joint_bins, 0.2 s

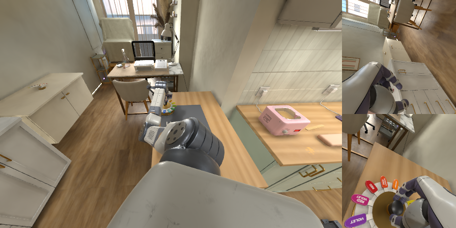R joints 41 24 72 76 -37 -72 6, 344 -789 87, 1 1 -100, 3 -100 -1, 26, tips 14 27 125, 24 67 125, 6 68 125, -10 42 57, -22 41 52. L joints 93 93 -80 125 99 -49 -48, 481 339 324, 55 15 -82, -35 93 -6, 12, tips 15 -28 125, 16 -66 126, 7 -43 74, -10 -40 66, -22 -39 59. Torso joints 781. Base. Head -73 42. Camera 75 -80 640, 22 -71 -67, -96 -29 0

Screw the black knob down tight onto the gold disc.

146 133 121 97 63 114 229 28 128 128 128 128 128 128 128 128 128 128 128 128 128 128 128 128 128 128 128 128 128 128 31 128 128 128 128 128 128 128 128 128 128 128 128 128 128 128 128 128 128 128 128 128
